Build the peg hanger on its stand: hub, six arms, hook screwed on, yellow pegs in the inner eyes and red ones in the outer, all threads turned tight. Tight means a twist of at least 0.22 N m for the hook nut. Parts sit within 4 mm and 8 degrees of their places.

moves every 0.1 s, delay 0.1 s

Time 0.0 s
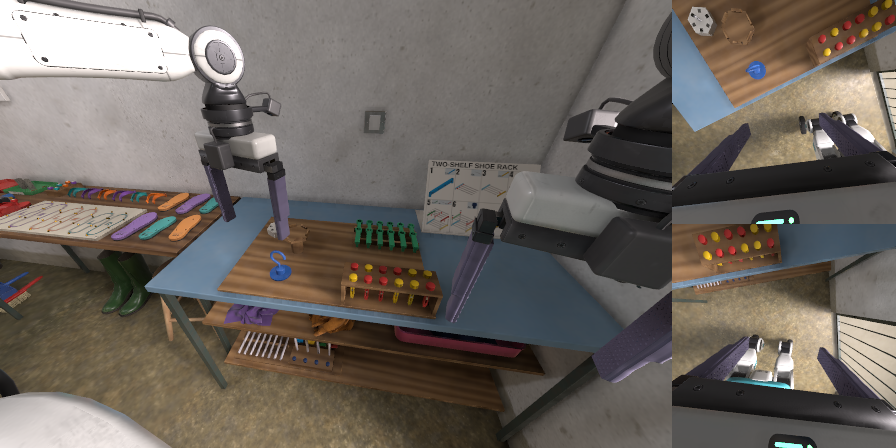C534 R550561283500600500589500455128e606504234 L459562341500600500589500455128e400494294

hold
B505500505
B517500516
B532501531
L500502503 B545502543
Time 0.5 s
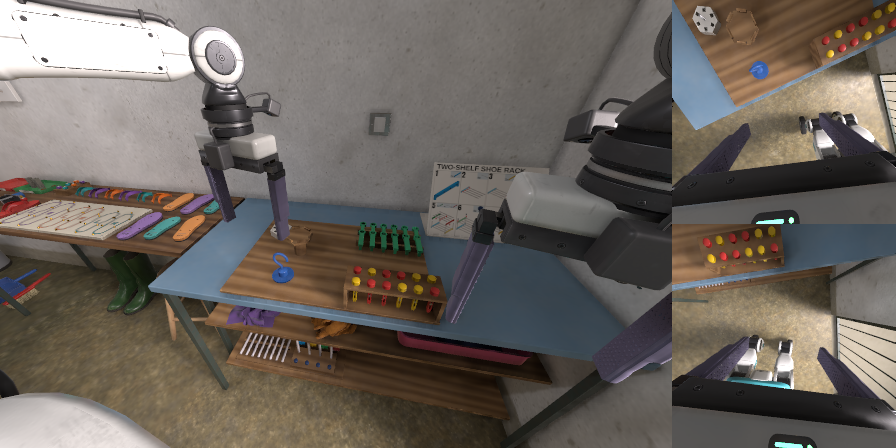C533 R550561283500600500589500455128e605504231 L459562341500600500589500455128e401494294

R500501503 B552502550
B553502550
B547502545
B536502535
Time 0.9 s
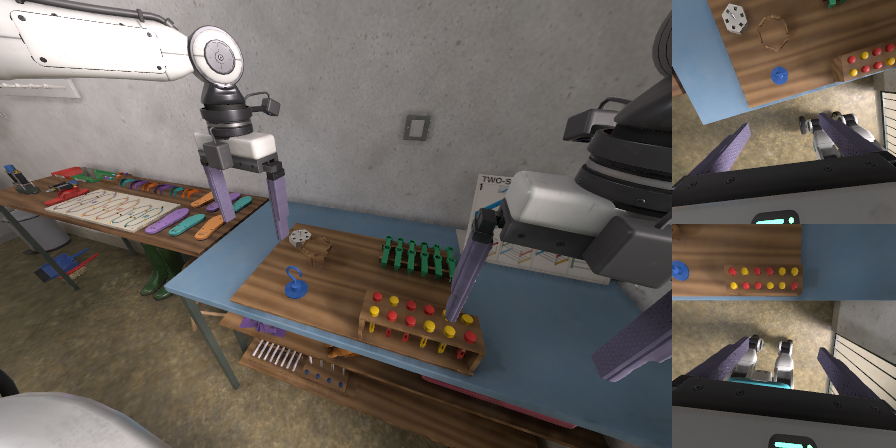C534 R550561283500600499589500455128e605504230 L459563341500600500589500455128e400494293

B521501522
B509500506
R500499497 B512500491
L501499499 B526499479
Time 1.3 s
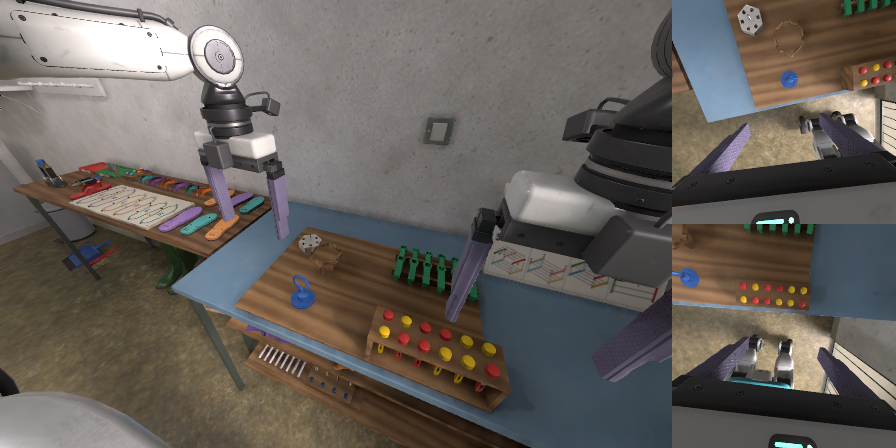C533 R550560283500600500589500455128e606505236 L459562341500600501589500455128e400494294

B542499470
L503503504 B552498464
L502501501 B554498463
B549499466
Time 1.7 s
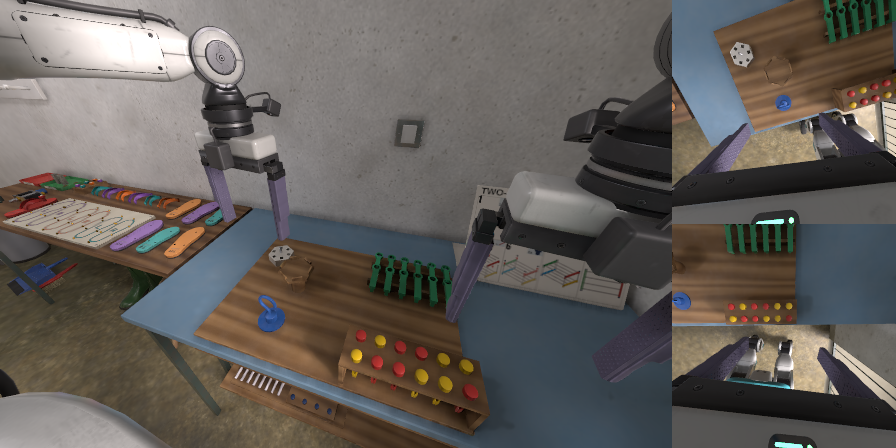C534 R550561283500600500589500455128e606504234 L459563341500600500589500455128e401494294

L500499499 B540499473
B526499483
L498499498 B510500493
hold
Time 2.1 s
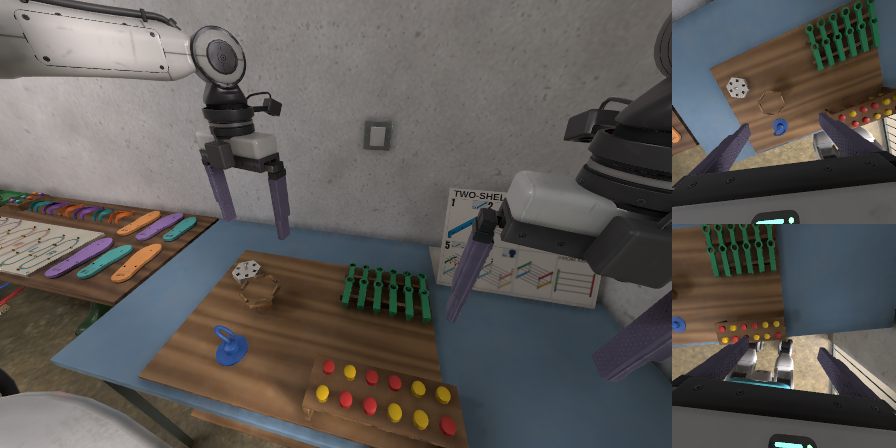C534 R550561283499600499589500455128e606504234 L459563341499600500589500455128e400494294

hold
hold
hold
hold
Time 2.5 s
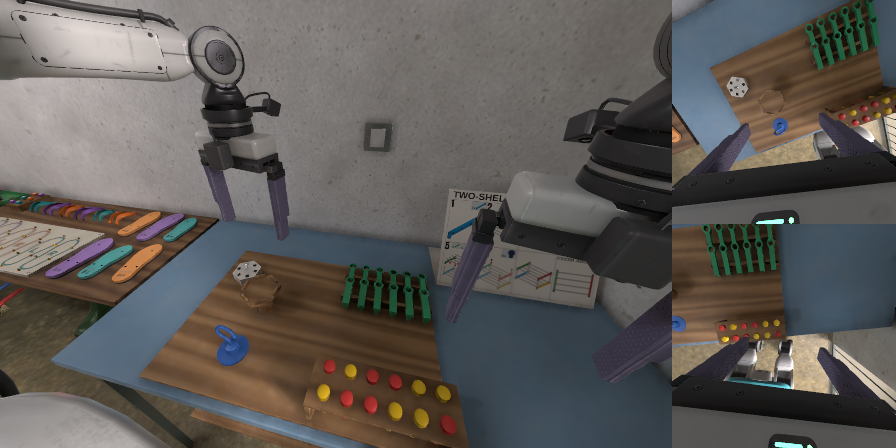C534 R550561283500600500589500455128e606504234 L459563341500600500589500455128e400494294

hold
R509500493
R520500484
R531500474
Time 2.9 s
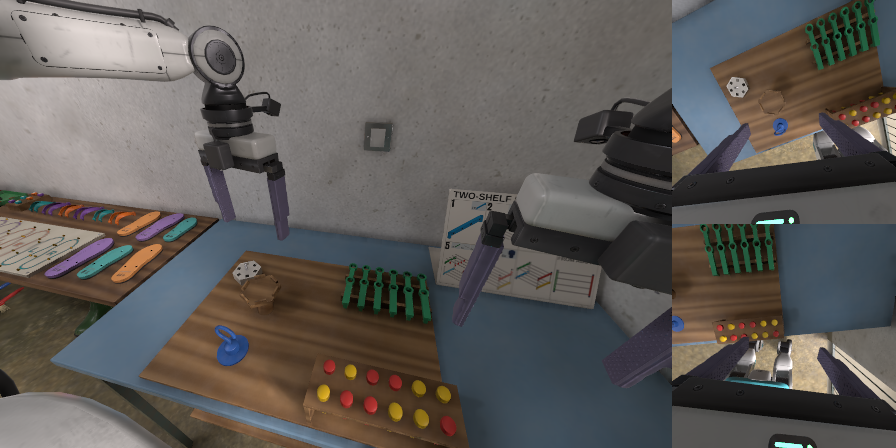C534 R554561280500600500589500455128e610506230 L459563341500600500589500455128e400494294

R539500468
R544500465e526514451
R545500463e523516448
R546500462e519520448
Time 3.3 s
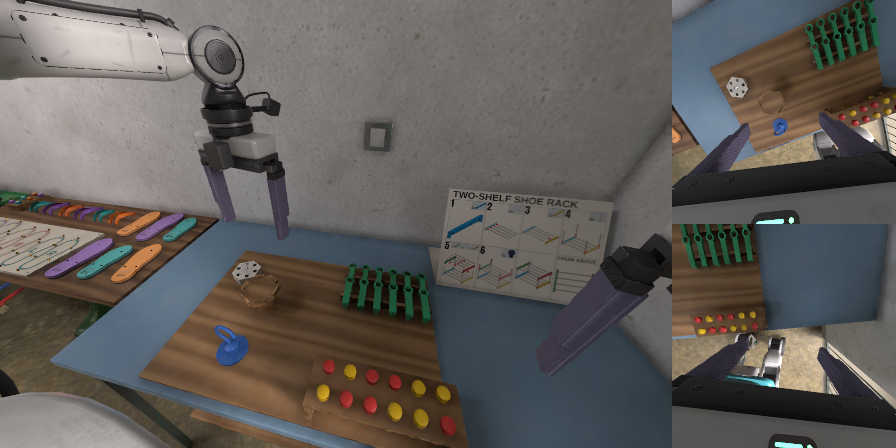C534 R572561265499600500589501455128e621512210 L459562341500600500589500455128e400494294

R546500463e514522449
R544500464e509522452
R541500467
R532500474
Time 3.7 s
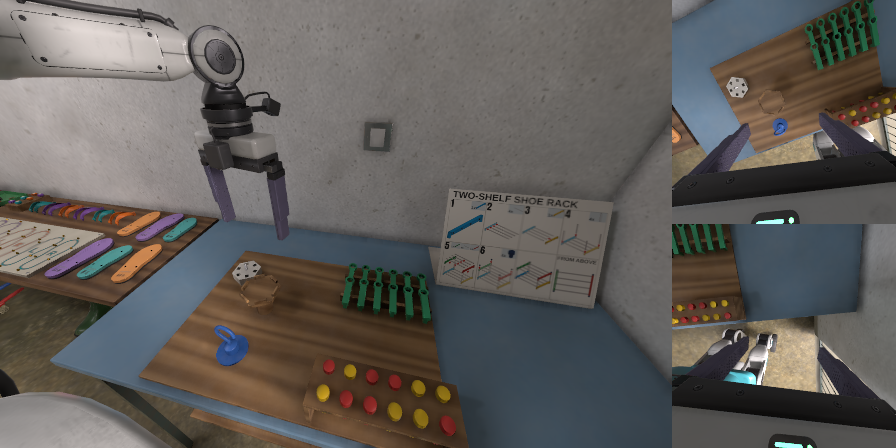C534 R591561249499600501589501455128e625523188 L459562341500600500589500455128e400494294

R522500483
R511500492
hold
hold
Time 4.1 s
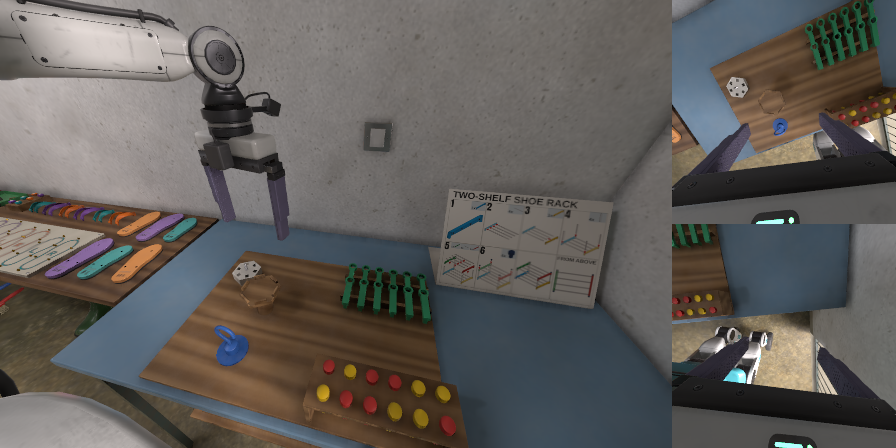C534 R597561244500600500589500455128e625526182 L459563341500600500589500455128e400494294

hold
hold
L497499502500499500500
L492498504501498499500
L487497507502496499500
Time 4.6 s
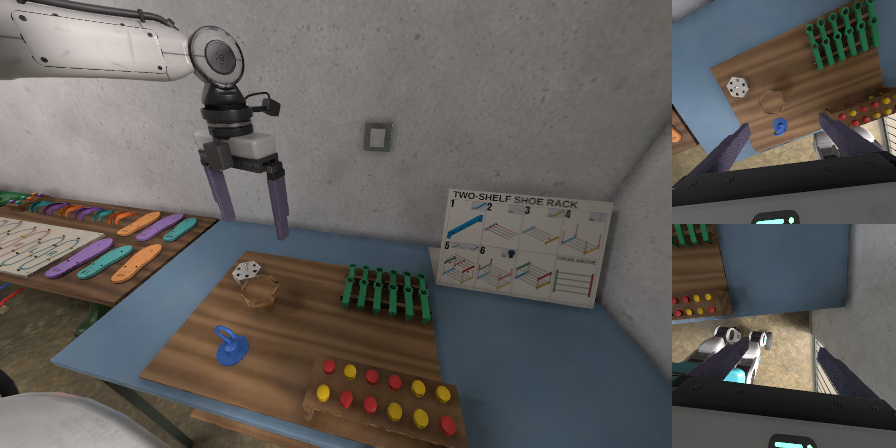C534 R597561244500600500589500455128e625526182 L458562342500600500590500456128e399495294

R500499500 L482495509502495499500e490502492
L477494511502494498500e488503490
L472495512503492498500e485506489
L467496513503491498500e482509488
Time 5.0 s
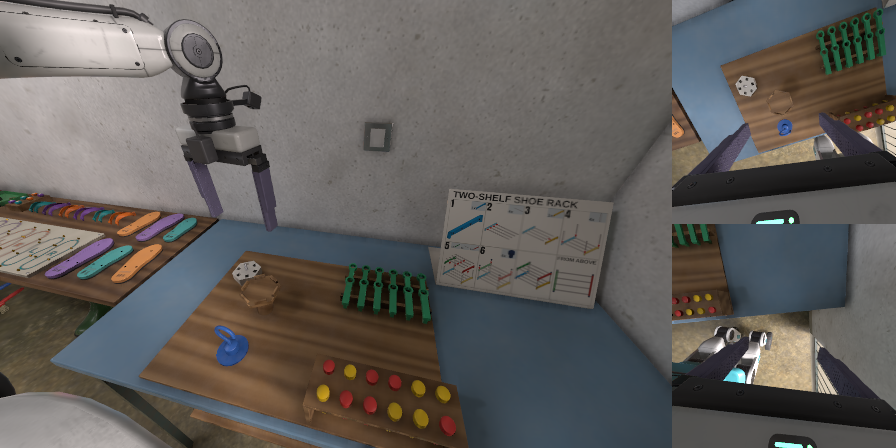C534 R597561244500600500589500455128e625526182 L448560347503600504594499465128e393497290

L464497513503490497500e481512487
L461499513503490497500e480515487
L459502511502490497500e480517487
L459506509502489496500e480520488
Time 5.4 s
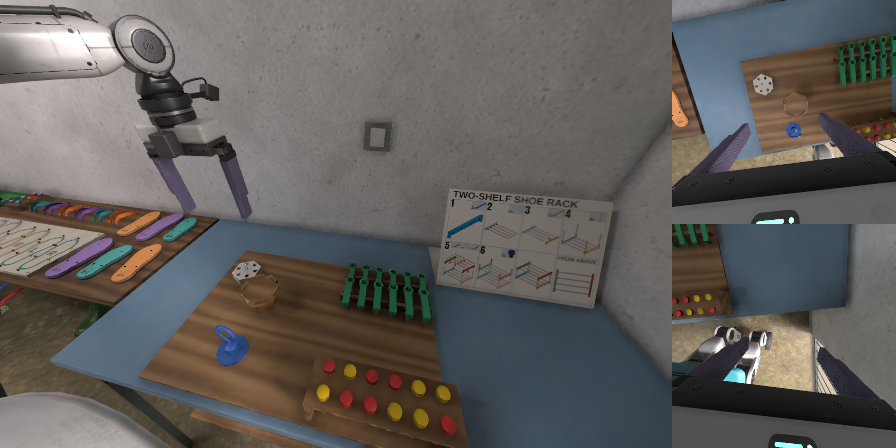C534 R597561244500600500589500455128e625526182 L433559352507599509597495478128e384503284

L460511508501489495500e480524489
L462516507500490495500
L465521506499491496500
L470526505498493496500e488530498
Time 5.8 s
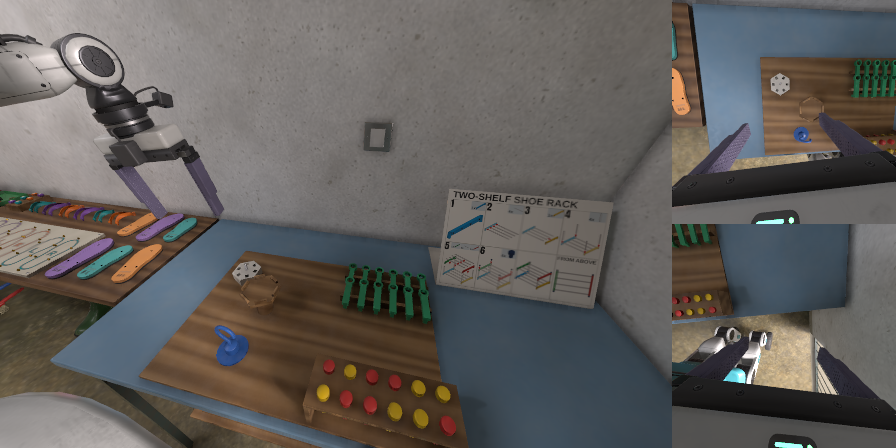C534 R597561244500600500589500455128e625526182 L416565355514598511599487493128e376516280

L477529504497494495500e490532500
L484532505496496496500e494533505
L491533506496497497500e498533511
L498533507496499497500e501530513
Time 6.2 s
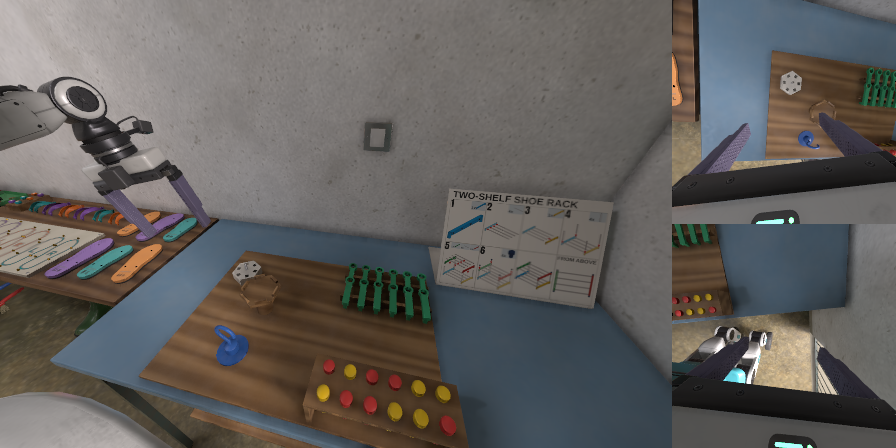C534 R597561244500600500589500455128e625526182 L407580358521597507598479503128e373530282

L505531508496501498500e503528515
L510530509496502500500
L515526511497503501500e510523520
Re499498499 L517522512498505501500e513517521
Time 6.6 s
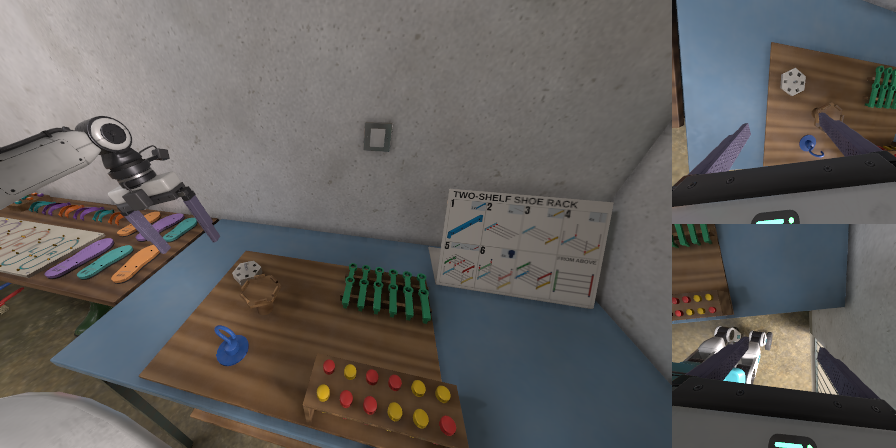C534 R597561244500600500589500455128e625526182 L410592361523597501597477502128e377542290

L518516513498506502500e514511523
L520511514499506504500e517509523
L520507514500506505500e516503521
L517504514500506506500e517499520
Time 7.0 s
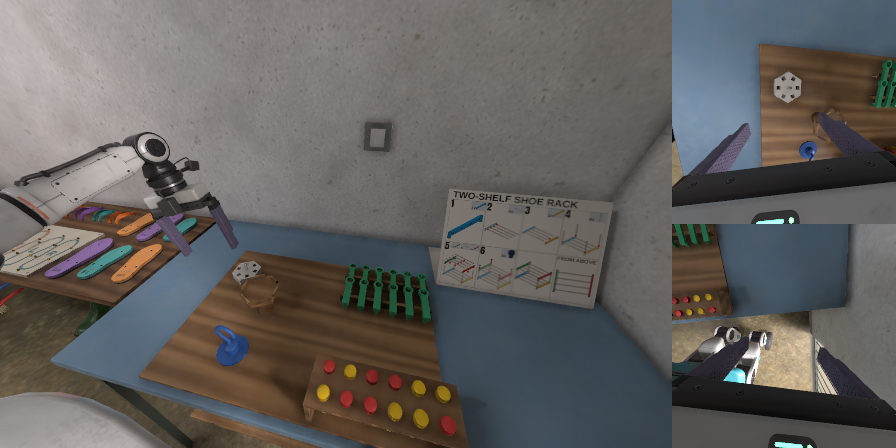C534 R597561244500600500589500455128e625525182 L419599367518598496598482492128e384546300

L515499514501506506500e517498519
L514497513502505506500e516498517
L512495513502504506500e514494514
L510494512502504505500e513494512
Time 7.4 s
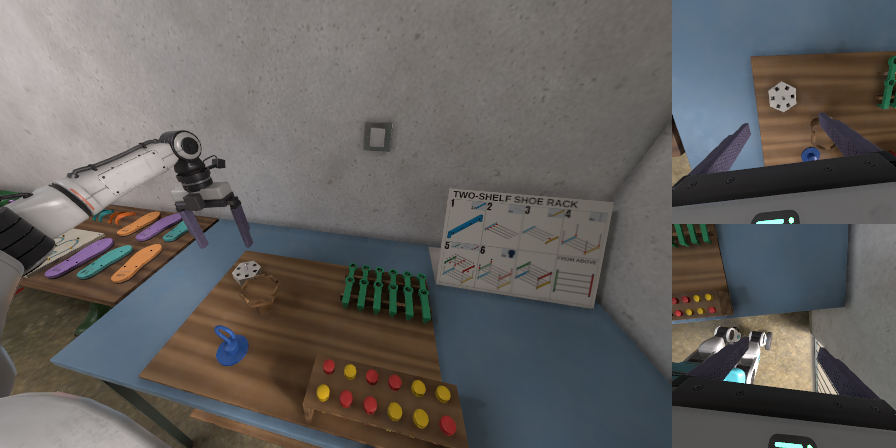C534 R597561244500600500589500455128e625525182 L425598373510599497598490485128e391544307

L508493510502504505500e511494510
L505493508502503505500e509494508
L504493507502502504500e506494506
L503496505e505496505
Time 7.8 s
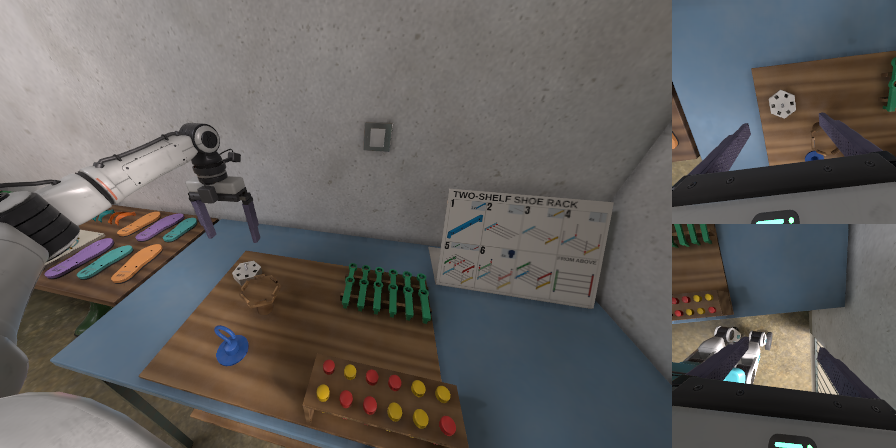C534 R597561244500600500589500455128e625525182 L428595377502600499598498480128e395541311

L501497503501501501500e503498502
Le501498501
L501500500
hold
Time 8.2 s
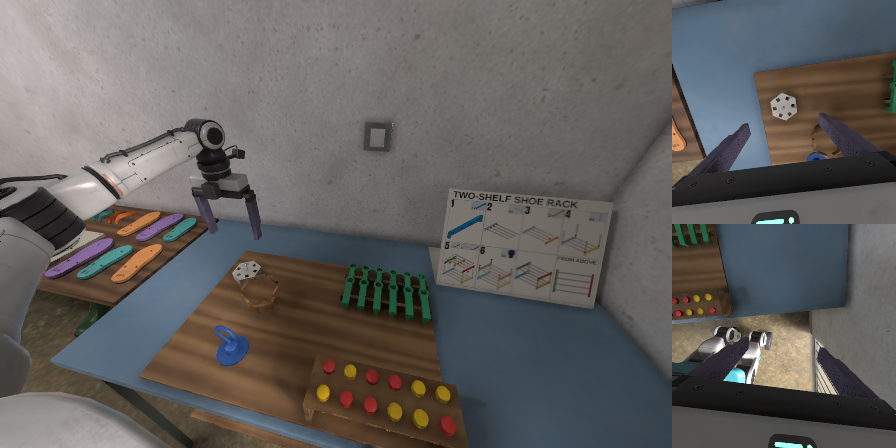C534 R597561244500600500589500455128e625525182 L428594378500600500598500478128e396541312

hold
L499511500500500500472
L499522500499499501500
L499528500
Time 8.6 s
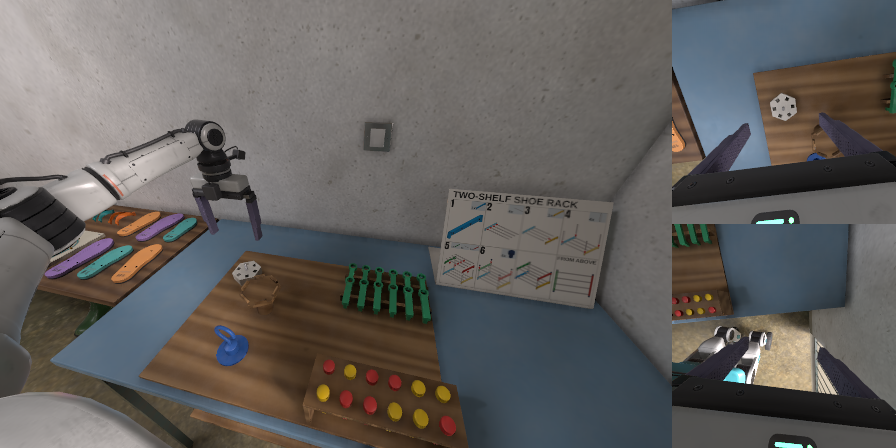C534 R597561244500600500589500455128e625525182 L428597378500600500598500479128e396542312

L500529500500500500500
L500524500
L500515500
L500508500
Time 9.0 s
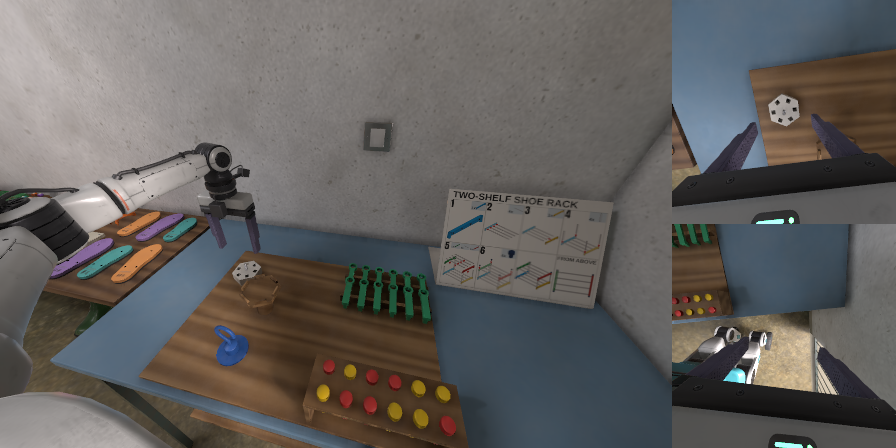C534 R597561244500600500589500455128e625525182 L428608378500600499598500479100e396545311

L500505500
hold
L500501500
hold
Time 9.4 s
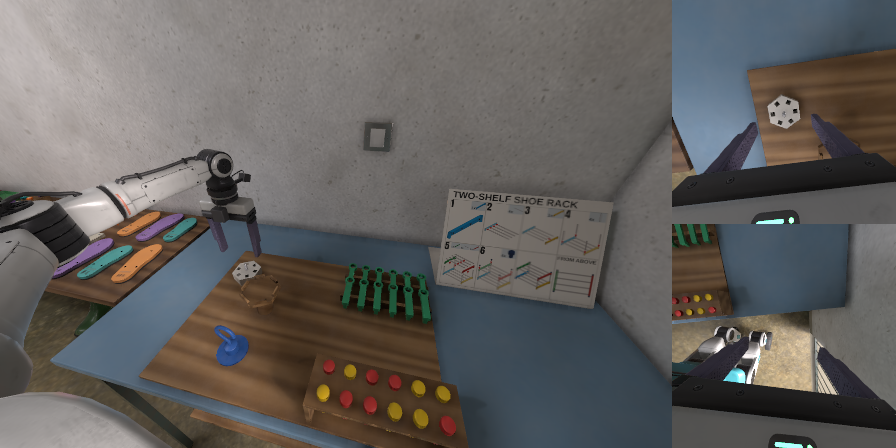C534 R597561244500600500589500455128e625525182 L428610378500600500598500479100e396546311

hold
L500509500
L500519500
L500526500
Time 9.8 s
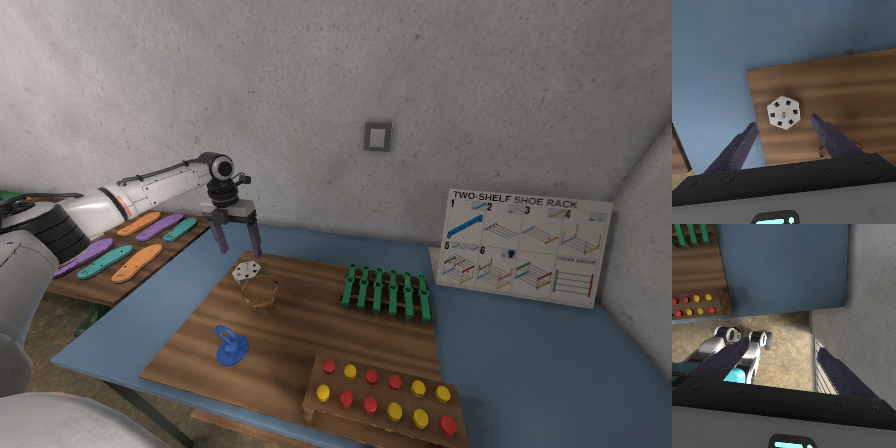C534 R597561244500600500589500455128e625525182 L428614378500600499598500479100e396547311

L500528500
L500528500
L500527500
L500525500e502504501
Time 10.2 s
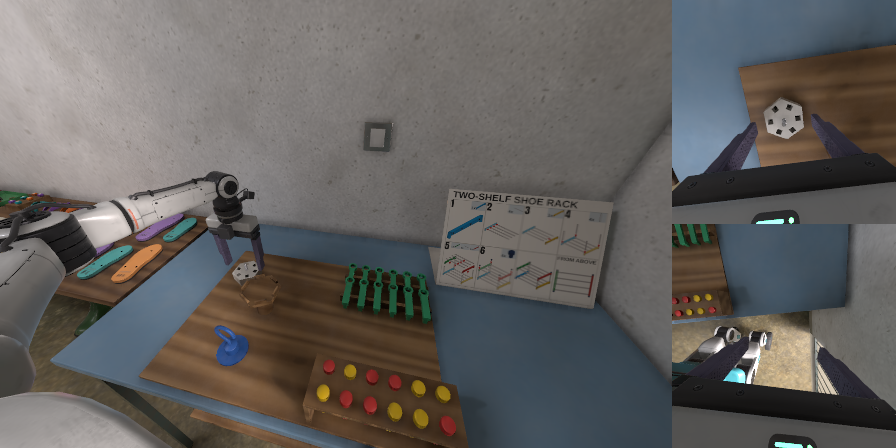C534 R597561244500600500589500455128e625525182 L428628378499600499598500479100e397551311

L500520500
L500510500
hold
L499500500
